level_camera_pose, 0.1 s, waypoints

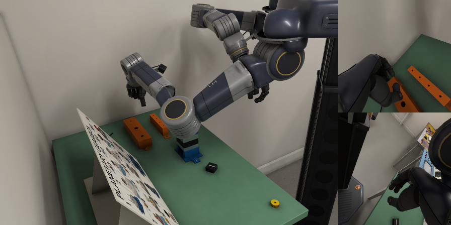R 241 386 784, 0 100 0, 58 0 -82, 15, tips 15 32 125, 24 61 126, 7 62 125, -9 40 66, -21 39 59. L -150 484 996, 1 100 0, 16 0 -99, 9, tips 18 -30 107, 18 -63 108, 6 -44 74, -10 -40 66, -22 -39 60. Base. Camera 607, -4 47 88, 100 9 0
R560597446500600500558500418015t500500500i500500500m500500500r500500500l500500500 L462621499501600500516500401009t500500500i500500500m500500500r500500500l500500500 B500500500

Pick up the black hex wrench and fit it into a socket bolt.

R560597446500600500557500418015m500501500l500500499 L447630492500600500545500411002t500494497i501507497m500501499r500499499l501499499
